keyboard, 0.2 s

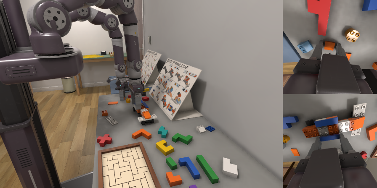R -40 371 790, 0 100 0, 32 0 -95, 63. L -148 434 1047, 0 100 0, -8 0 -100, 45. Base. Camera 447, -1 37 93, 100 3 0

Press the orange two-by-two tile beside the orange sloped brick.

R> x10
